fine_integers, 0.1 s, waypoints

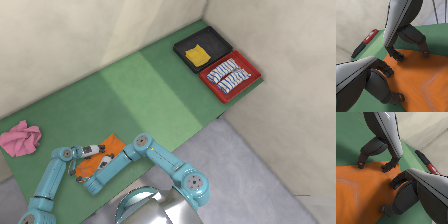R 401 -28 816, 0 0 -100, 56 -83 0, 60, tips 15 10 125, 21 84 125, 4 84 125. L 492 -12 816, 0 -2 -100, 17 98 -2, 60, tips 15 -9 124, 21 -84 125, 4 -84 125. Base. Camera 169 -84 1939, 23 -34 -91, -63 -76 13
40144,-2756,81554,29980,9252,27,5955,1491,964,12450,2108,8420,12536,390,8417,12509,49235,-1202,81631,-2702,-31276,349,6025,1538,-872,12419,2097,-8395,12528,438,-8399,12513,0,0,0

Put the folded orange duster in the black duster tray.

40150,-2770,81287,29986,9321,14,5942,1506,958,12443,2105,8434,12537,395,8410,12516,49206,-1091,81241,-2584,-31322,308,5980,1530,-925,12424,2093,-8417,12529,443,-8322,12511,-29,-1,1
